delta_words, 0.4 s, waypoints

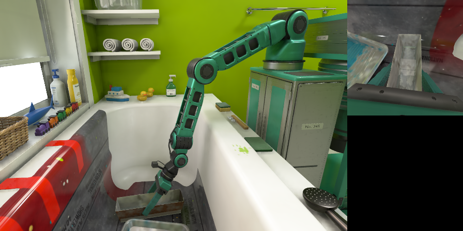R -141 702 751, -58 78 -24, -17 17 97, 84. Camera 753, 0 32 95, 100 2 0

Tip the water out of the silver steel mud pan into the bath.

R right 6 up 56 away 20 tipaway 0 close 10
